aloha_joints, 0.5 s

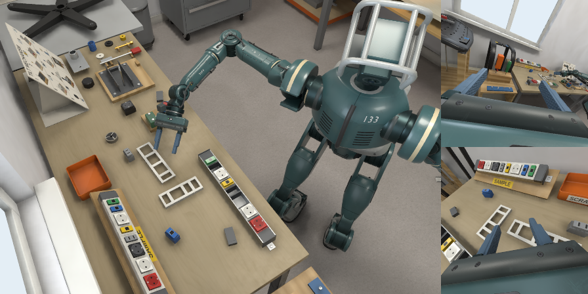R joints 76 105 -86 102 -54 30 -42, 449 -521 874, 80 24 -56, 28 -96 -1, 60. L joints -7 48 61 109 -58 83 -30, 351 438 1036, 71 -70 -7, -69 -71 15, 110. Torso joints 249. Base. Camera 993 108 1893, -51 -36 -78, -56 83 -2
[-0.127, 0.837, 1.069, 1.899, -1.015, 1.452, -0.518, 1.00, 1.324, 1.839, -1.496, 1.780, -0.937, 0.528, -0.729, 0.55, 0.249, 0.000, 0.000, 0.000]

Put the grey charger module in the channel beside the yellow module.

[-0.127, 0.837, 1.069, 1.899, -1.015, 1.452, -0.518, 1.00, 1.089, 1.782, -1.337, 1.654, -1.361, 0.338, -0.152, 0.55, 0.249, 0.000, 0.000, 0.000]
